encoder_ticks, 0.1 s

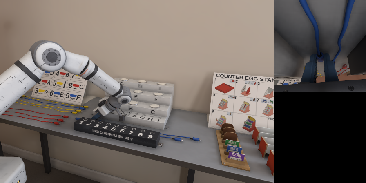R joints -38 45 83 40 84 43, 394 445 15, -70 26 -67, -34 -94 0, 11. Torso joints 314. Base. Camera 584 -418 427, 3 96 -29, 100 -3 3
1611,2556,2993,2498,3003,2533,11,314,0,0,2048

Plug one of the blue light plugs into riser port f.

1610,2554,2990,2496,3006,2533,0,314,0,0,2048
